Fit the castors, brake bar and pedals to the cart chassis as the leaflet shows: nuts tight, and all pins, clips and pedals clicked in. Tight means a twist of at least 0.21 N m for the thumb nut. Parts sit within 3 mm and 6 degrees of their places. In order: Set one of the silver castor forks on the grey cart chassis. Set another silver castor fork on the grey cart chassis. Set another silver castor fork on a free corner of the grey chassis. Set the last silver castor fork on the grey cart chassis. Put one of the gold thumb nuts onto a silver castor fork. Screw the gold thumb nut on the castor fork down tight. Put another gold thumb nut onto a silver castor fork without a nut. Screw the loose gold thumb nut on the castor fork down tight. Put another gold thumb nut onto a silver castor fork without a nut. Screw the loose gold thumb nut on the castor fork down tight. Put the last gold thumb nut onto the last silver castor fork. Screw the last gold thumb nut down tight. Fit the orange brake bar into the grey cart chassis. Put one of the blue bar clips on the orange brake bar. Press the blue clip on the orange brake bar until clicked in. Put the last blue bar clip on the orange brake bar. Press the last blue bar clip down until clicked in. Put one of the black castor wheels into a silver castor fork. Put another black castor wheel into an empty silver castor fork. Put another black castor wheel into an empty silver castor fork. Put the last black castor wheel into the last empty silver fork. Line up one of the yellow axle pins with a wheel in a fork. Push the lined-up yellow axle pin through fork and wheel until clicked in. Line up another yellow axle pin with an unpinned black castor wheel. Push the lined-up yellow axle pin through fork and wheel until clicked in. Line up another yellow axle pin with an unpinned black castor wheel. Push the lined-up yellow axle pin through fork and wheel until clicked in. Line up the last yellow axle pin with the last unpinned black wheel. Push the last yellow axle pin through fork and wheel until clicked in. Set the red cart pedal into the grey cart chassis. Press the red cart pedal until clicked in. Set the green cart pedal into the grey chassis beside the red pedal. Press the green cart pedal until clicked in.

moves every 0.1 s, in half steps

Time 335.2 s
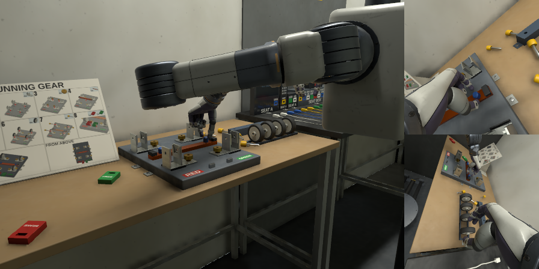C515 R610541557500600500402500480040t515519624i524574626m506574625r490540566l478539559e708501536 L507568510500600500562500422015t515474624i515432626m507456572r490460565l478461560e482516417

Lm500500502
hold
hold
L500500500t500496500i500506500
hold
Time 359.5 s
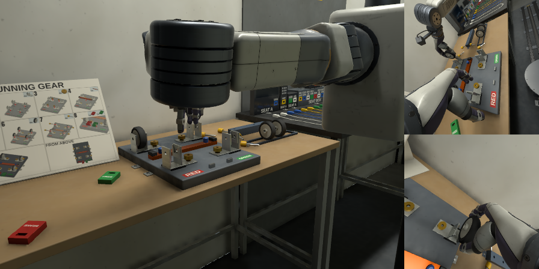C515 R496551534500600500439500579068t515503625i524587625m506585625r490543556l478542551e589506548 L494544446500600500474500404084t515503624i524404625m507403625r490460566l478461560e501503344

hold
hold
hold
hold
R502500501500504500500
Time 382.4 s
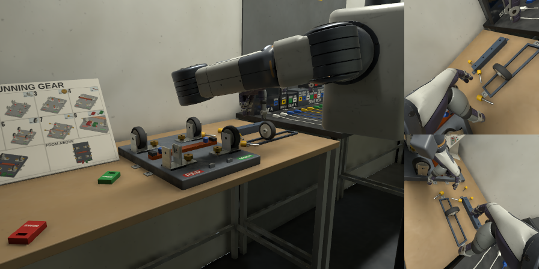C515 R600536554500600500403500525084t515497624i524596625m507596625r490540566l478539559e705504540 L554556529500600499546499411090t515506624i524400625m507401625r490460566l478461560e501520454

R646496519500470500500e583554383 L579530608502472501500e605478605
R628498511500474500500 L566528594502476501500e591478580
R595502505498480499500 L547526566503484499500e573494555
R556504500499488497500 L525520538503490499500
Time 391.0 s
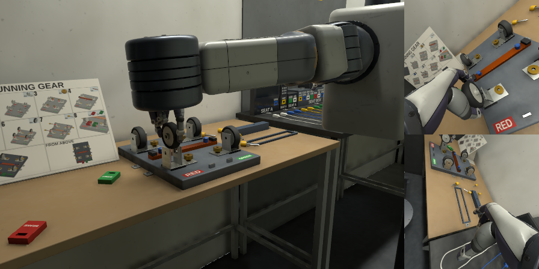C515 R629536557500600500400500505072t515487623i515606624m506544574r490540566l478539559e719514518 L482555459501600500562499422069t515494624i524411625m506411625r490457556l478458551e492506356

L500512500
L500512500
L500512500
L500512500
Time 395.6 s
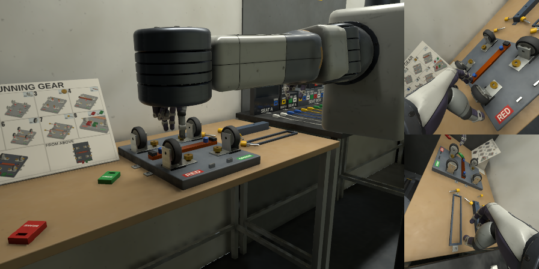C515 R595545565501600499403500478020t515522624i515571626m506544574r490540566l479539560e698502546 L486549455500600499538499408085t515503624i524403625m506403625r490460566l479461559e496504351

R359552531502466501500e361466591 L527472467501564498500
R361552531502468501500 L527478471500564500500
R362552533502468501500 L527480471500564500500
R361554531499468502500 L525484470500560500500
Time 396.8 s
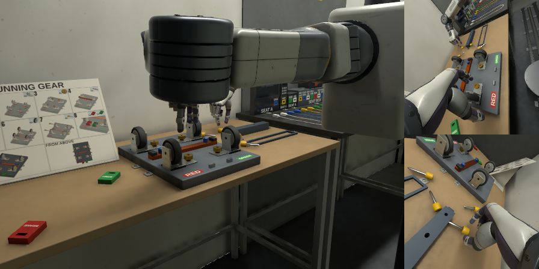C515 R525573580500600499430500429020t515522624i515571626m506544574r490540566l479539560e609510560 L494543446501600500474500403085t515503624i524403625m506403625r490460566l479461559e501501344

R486508504
R496500503
hold
hold
hold
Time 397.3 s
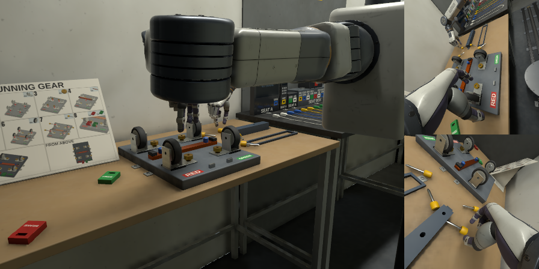C515 R524574581500600500430500429020t515522624i515571626m506544574r490540566l479539560e605511559 L494543446501600500474500403085t515503624i524403625m506403625r490460566l479461559e501501344

Li499500500
Lt500501500i498499500m500508499
Lt500504500i495495500m499531490
Lt500507499i493493499m499545472
Lt500508499i493493499m500541459
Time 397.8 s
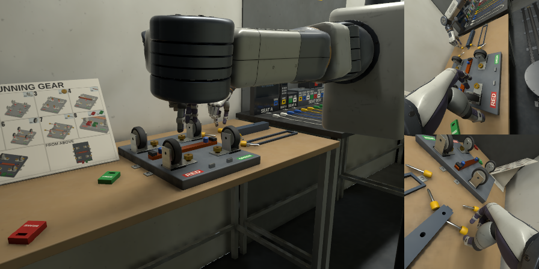C515 R524574581500600500430500429020t515522624i515571626m506544574r490540566l479539560e606511559 L494543446501600500474500403076t515507624i519398625m506434615r490460566l479461559e501501344

Li498496499m500523462
Li498498499m501508477
Li499500500
Lm501500496
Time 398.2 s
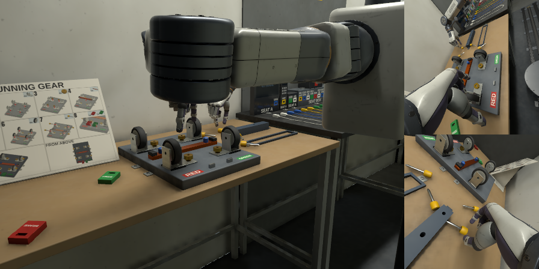C515 R524574581500600500430500429020t515522624i515571626m506544574r490540566l479539560e606511559 L494543446501600500474500403072t515512623i516394624m506456576r490460566l479461559e501501344

hold
R500504500500498500500
R498514499500492500500
R496524498500488500500
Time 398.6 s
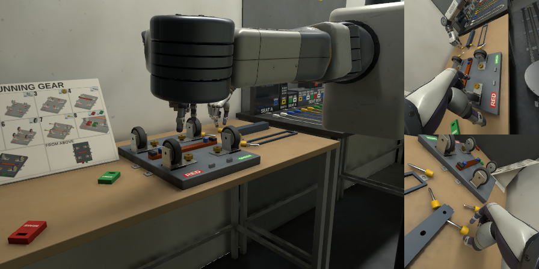C515 R524575581500600500432500426020t515522624i515571626m506544574r490540566l479539560e604512558 L494543446501600500474500403072t515512623i516394624m507456575r490460566l479461559e501501344

R495534497500490500500
R496536498
R498530499500498500500
R502518501
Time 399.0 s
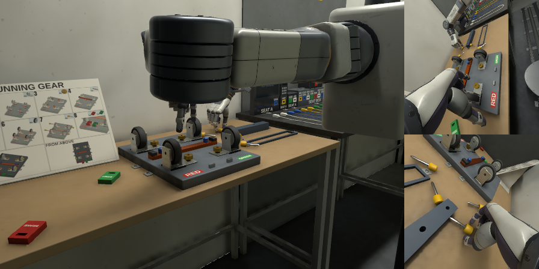C515 R523582580500600500435500424020t515522624i515571626m506544574r490540566l479539560e600516555 L494543446501600500474500403072t515512623i516394624m507456575r490460566l479461559e501501344

R500508500
hold
hold
hold
Rt500505500i500494500
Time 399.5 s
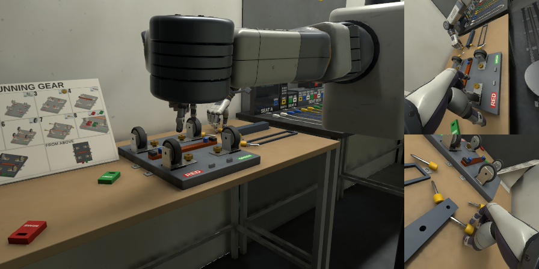C515 R523582580500600500435500424020t515523624i515571626m506543574r490540566l479539560e599516554 L494543446501600500474500403072t515512623i516394624m507456575r490460566l479461559e501501344

hold
Ri500494500
Rt500504500i500494500
Rt500504500i500494500
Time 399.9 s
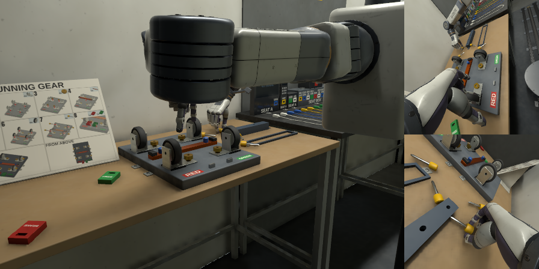C515 R523582580500600500435500424010t515528624i515564626m506543574r490540566l479539560e599516554 L494543446501600500474500403072t515512623i516394624m507456575r490460566l479461559e501501344

Ri501494500
Rt500501500i501497499
Rt500507498i501491497m500500499r500500499l500500499
Rt501514496i502486495m500500497r500500497l500500497
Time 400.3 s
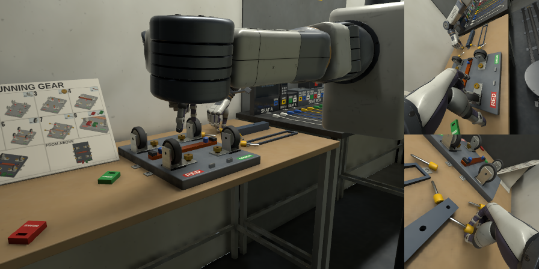C515 R523582580500600500435500424008t515529624i516561625m506544573r490540566l479539559e599516554 L494543446501600500474500403072t515512623i516394624m507456575r490460566l479461559e501501344

Rt501518494i502484494l501500497
R500494500t502517495m500500497r500500497
R500472500t502517495i503483494m500500497r500500497l501501498
R499448497500504500500m500500497l500500498
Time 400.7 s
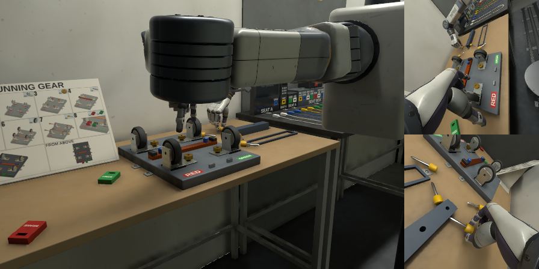C515 R523579580500600500435500424007t515530624i516561625m506544570r490540562l479540556e600516555 L494543446501600500474500403072t515512623i516394624m507456575r490460566l479461559e501501344

R496434486500522500500m500500497r500500497l500500498e555452538
R493434474500542500500m500500497r500500497l500500498
R490450459498564499500
R486470450497576501500m500500497r500501497l500501498e581446532
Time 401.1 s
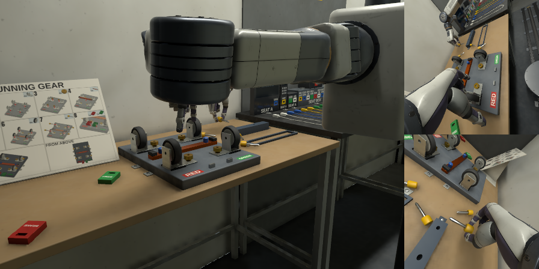C515 R522568575501600500415501448007t515530624i516561625m506544566r490540559l479540553e613506562 L494543446501600500474500403072t515512623i516394624m507456575r490460566l479461559e501502344

R485486447497578501500e559438518
R484490449497576501500e533428506
R486492454497568501500m500501498r499501499l500501499e507420495
R488494459497560501500e488414484
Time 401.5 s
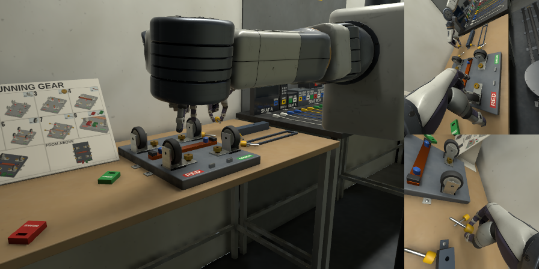C515 R519566566500600499400500494008t515530624i516561625m506545564r490541557l478541552e620493564 L494543446501600500474500403072t515512623i516394624m507456575r490460566l479461559e501502344

R489494465497554501500e468410474
R490496468497550501500r500501499l500500499e461424470
R492496468497550501500e467450476
R491498466497550501500e480482487
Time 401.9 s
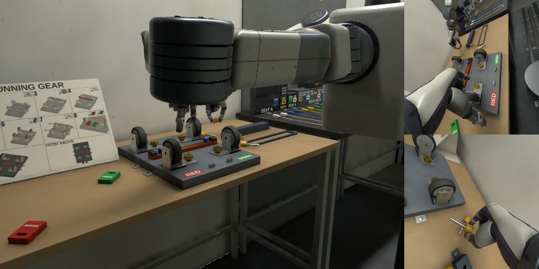C515 R517566559500600498404500527008t515530624i516561625m506545563r490542556l478542551e614478559 L494543446501600500474500403072t515512623i516394624m507456575r490460566l479461559e501502344

R490498468497552501500e483514498
R487498464499562502500e480538503
R485498456499574502500e461534493
R487500457499570502500
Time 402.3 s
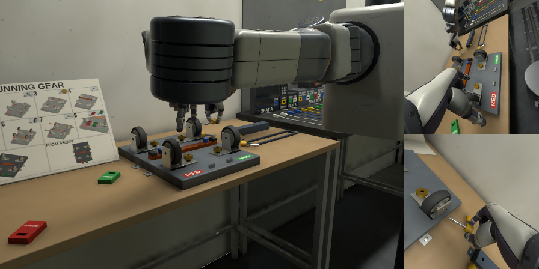C515 R515565551497600497424500565008t515530624i516561625m506545563r490542556l478542551e610483559 L495543446501600500474500403072t515512623i516394624m507456575r490460566l479461559e501502344

R488500467499552502500
R494502481500532500500
R498502492500516500500
Rt503517495i502484495r500501500
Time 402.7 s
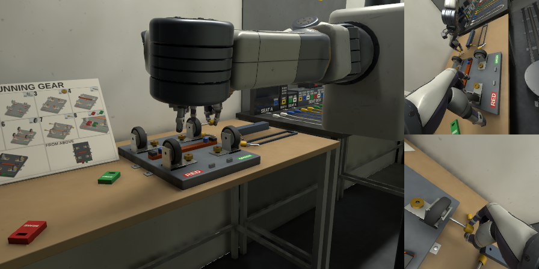C515 R514566548497600498438500579008t515530624i516561625m506545563r490542556l478542551e603484556 L494543446501600500474500403072t515512623i516394624m507456575r490460566l479461559e501502344

R500502500
hold
R499500497
hold
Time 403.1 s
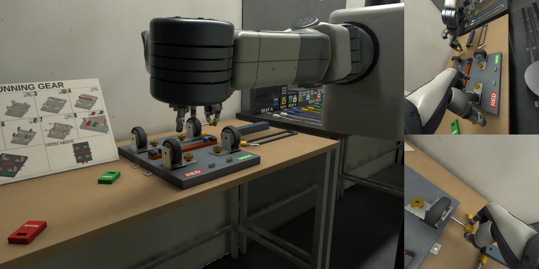C515 R514566548497600498438500579008t516530624i515561626m506545563r490543556l478542551e603484556 L494543446501600500474500403072t515512623i516394624m507456575r490460566l479461559e501502344

hold
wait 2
R498502499500498500500
R497502496500496500500
R496502495
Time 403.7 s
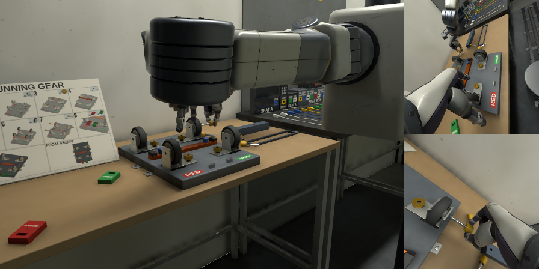C515 R514566547497600498437500578008t516530624i515561626m506545563r490543556l478542551e603484556 L494543446501600500474500403072t515512623i516394624m507456575r490460566l479461559e501502344

R496502495
R494500494
R494500494
R494500494
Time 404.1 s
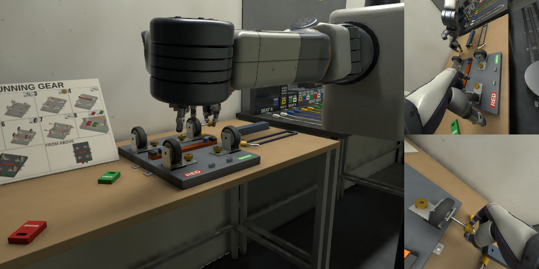C515 R512566546497600498437500578008t516530624i515561626m506545563r490543556l478542551e602484555 L494543446501600500474500403072t515512623i516394624m507456575r490460566l479461559e501502344

R494500494
R494500494
R492500494
R490500493
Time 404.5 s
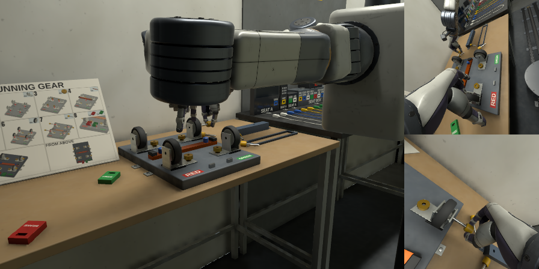C515 R511566545497600498437500578008t516530624i515561626m506545563r490543556l478542551e601484555 L494543446501600500474500403072t515512623i516394624m507456575r490460566l479461559e501502344

R490500493
hold
Rt501517495i503483494
hold
hold
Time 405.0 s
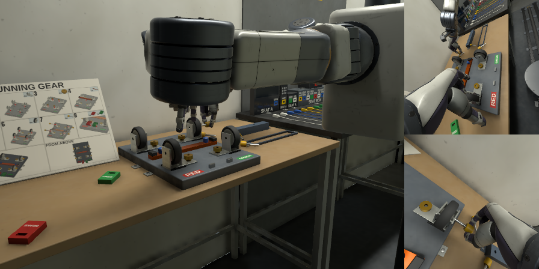C515 R510566544497600498437500578008t516530624i516561626m506545563r490543556l478542551e599485554 L494543446501600500474500403072t515512623i516394624m507456575r490460566l479461559e501502344

R493498496t501520493i504480492
R487498491t502526490i505474489
R482498486t502527489i504473488e482496488
R485500485t502528489i504472487
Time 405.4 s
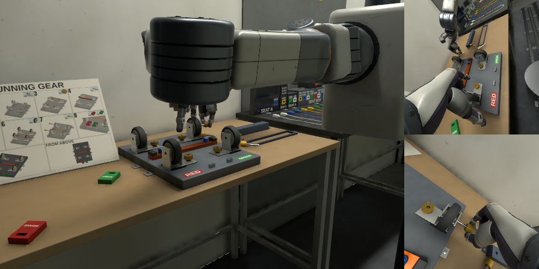C515 R508566543497600498437500578007t515531624i516561626m507545563r490543556l478542551e598485553 L494543446501600500474500403072t515512623i516394624m507456575r490460566l479461559e501502344

R485498485
R485498485
hold
hold
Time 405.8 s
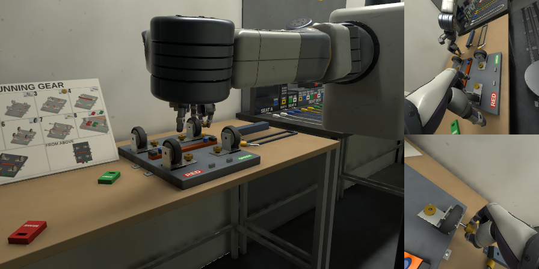C515 R507566543497600498438500578007t514531624i516561626m506545563r490543556l478542551e596485552 L495543446501600500474500403072t515512623i516394624m507456575r490460566l479461559e501502344

hold
R500498496t504521493i503478492
R504498500t501507498i501492498
R506498501t500499500i501501500
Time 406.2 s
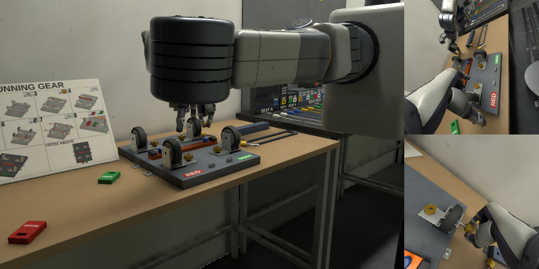C515 R507566542497600497437500578008t515531624i515562626m507545563r490543556l478542551e596485552 L494543446501600500474500403072t515512623i516394624m507456575r490460566l479461559e501502344

R505500503t499497500i500503500
R511500508t499495500i500504500
R519500515t499493500i499507499m500498503r500498503l501499504
R526500516t500495500m500497505r500497504l500499503
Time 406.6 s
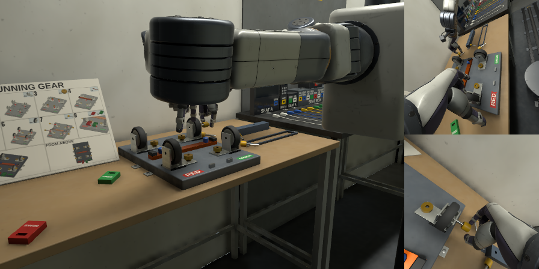C515 R510566544497600498437500578016t514525624i515568626m507544564r490542558l478541553e599484553 L494543446501600500474500403072t515512623i516394624m507456575r490460566l479461559e501502344

R528500511501502498500t501498500i500503499m500501507r500499505l501498506
R526500493503504495500m500500506r500499503l500499503e506488501
R520500475504504493500i500499500m500501506r500500502l500500503e491484491
R506500472m500500502r500500502l500500502
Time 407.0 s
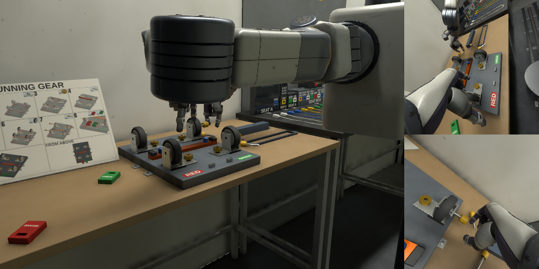C515 R515566542499600499438500579018t515524624i515570625m507543572r490540562l478540557e600483554 L494543446501600500474500403072t515512623i516394624m507456575r490460566l479461559e501501344

R493500478m500500502r500500502
R483500484m500500502r500500502l501500502
R477500483r500500502
R471500478500500500500r500500502l501500501
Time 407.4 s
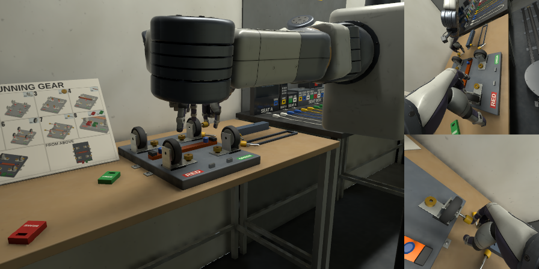C515 R513566540500600500440501580018t515524624i514570625m507543574r490541564l479540559e597483552 L495543446501600500474500403072t515512623i516394624m507456575r490460566l479461559e501502344

R466498471r500500502
R461498466 L496502498500500500500
R458498464 L493504496
R460498465
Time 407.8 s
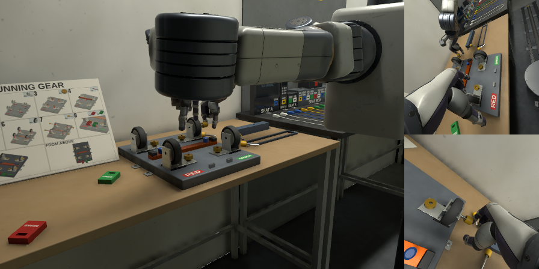C515 R510566538500600500442500581018t515524624i514570625m507543574r490540566l479539559e594484550 L496542447500600500474500403072t515512623i516394624m507456575r490460566l479461559e501502344

Ri502498500e486512492
hold
hold
Ri502498500
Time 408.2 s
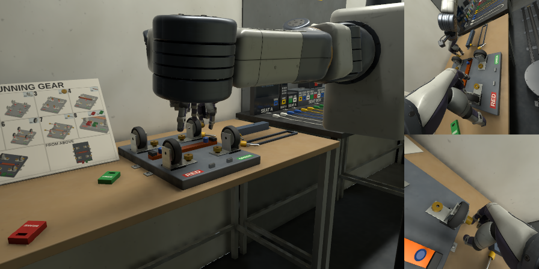C515 R508566537500600500441500581018t515524624i514570625m507543574r490540566l479539559e592485549 L495543446500600500474500403072t515512623i516394624m507456575r490460566l479461559e501502344

R495494493t500503500i501496500 L500498504t500483502i499511502
R512484504t501512498i502488498m500500498r500500498l500500498 L509492521
R542470515499486502500t502522494i504478493m500500497r500500497 L527486551500502500500i500513501
R581456523500470500500t500498501i501500500m499500500r500500501l500500501e599460548 L549486587t500491500i500511500e443504578
